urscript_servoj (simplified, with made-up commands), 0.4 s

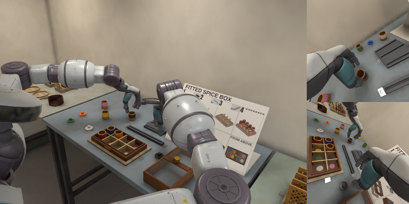R joints 129 21 -80 96 85 -64 13, 744 174 944, 0 0 -100, 45 89 1, 52, tips 21 22 154, 34 94 155, 9 94 155. L joints -23 105 59 103 69 -62 51, 778 522 881, -1 0 -100, -95 -31 1, 53, tips 21 -21 153, 30 -95 155, 5 -94 155. Torso joints 254. Base. Camera 238 -608 1511, 47 77 -43, 86 -51 1
right: servoj([2.2548, 0.3653, -1.3905, 1.6689, 1.4779, -1.1208, 0.2259])
right: rq_move(144)
right: set_thumb([0.021, 0.022, 0.154])
right: set_index([0.034, 0.094, 0.155])
right: set_middle([0.009, 0.094, 0.155])
left: servoj([-0.3934, 1.8364, 1.0369, 1.7917, 1.2043, -1.0780, 0.8983])
left: rq_move(142)
left: set_thumb([0.021, -0.021, 0.153])
left: set_index([0.030, -0.095, 0.155])
left: set_middle([0.005, -0.094, 0.155])
set_torso([0.254])
set_base([0.000, 0.000, 0.0000])

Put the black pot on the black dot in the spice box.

right: servoj([2.2541, 0.3651, -1.3903, 1.6677, 1.4787, -1.1207, 0.2248])
right: rq_move(143)
right: set_thumb([0.022, 0.022, 0.154])
left: servoj([-0.3990, 1.8348, 1.0328, 1.7925, 1.1933, -1.0645, 0.9079])
set_base([0.000, 0.000, -0.0002])
